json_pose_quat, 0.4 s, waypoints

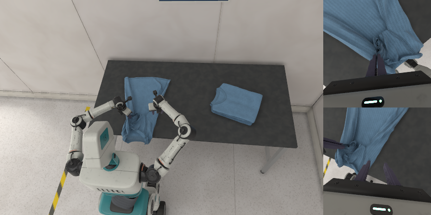R 545 -185 981, 21 17 -96, 26 -96 -11, 51. L 550 49 880, 9 -9 -99, -58 -82 2, 4. Base. Camera -326 -461 2553, 50 14 -86, 11 -99 -9
{"right": {"position": [0.545, -0.185, 0.981], "rotation": [0.072, -0.983, -0.122, -0.113], "gripper": 0.051}, "left": {"position": [0.550, 0.049, 0.880], "rotation": [0.029, 0.951, -0.303, 0.056], "gripper": 0.004}, "base": [0.000, 0.000, 0.000]}

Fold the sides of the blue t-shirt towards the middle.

{"left": {"position": [0.549, 0.049, 0.880], "rotation": [0.030, 0.951, -0.302, 0.055], "gripper": 0.006}}
